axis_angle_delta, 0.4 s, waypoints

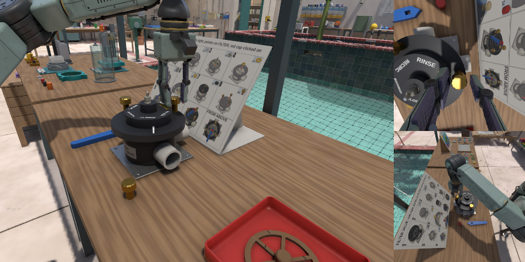R 705 9 144, 0 0 -100, 99 -15 0, 37. Camera 395 -466 331, 56 69 -45, 79 -62 3

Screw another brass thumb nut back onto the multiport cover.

position: 0.0 0.0 0.0; rotation: 0.00 0.00 1.00 51.6
